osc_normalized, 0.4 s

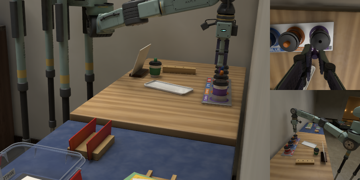R 825 -266 154, -1 1 -100, 1 -100 -1, 13. Base. Camera 903 -1606 445, -28 91 -30, 95 30 3

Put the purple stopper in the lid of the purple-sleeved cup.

[0.024, -0.061, -0.101, 0.000, 0.000, 0.000, 0.86, 0.000, 0.000, 0.000]
